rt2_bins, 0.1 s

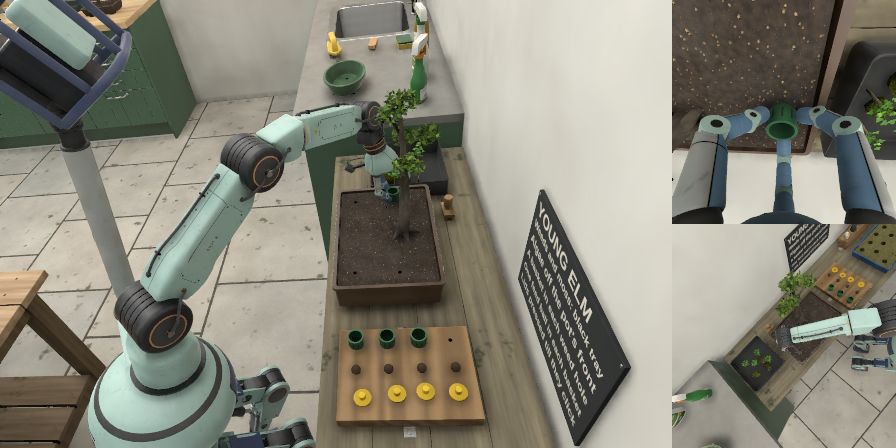R 643 139 108, 19 -17 -97, 87 49 8, 36, tips 0 -27 147, 21 12 146, -23 13 146. Base. Camera 118 -694 911, 28 68 -68, 87 -47 -12

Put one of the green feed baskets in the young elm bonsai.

0 128 128 128 128 128 128 180 128 128 128 130 129 128 128 128 128 128 128 128
